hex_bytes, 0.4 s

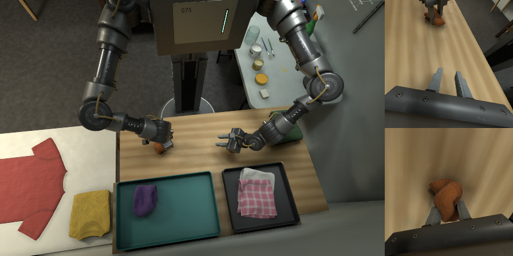R -97 1017 321, -3 100 -2, -56 0 83, 32. L 181 948 328, -66 72 22, 32 0 95, 30. Base. Camera 1831, 4 92 38, 100 -5 0

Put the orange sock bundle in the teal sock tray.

8017F98008047FB7FFC01800800800800800800B93800800800
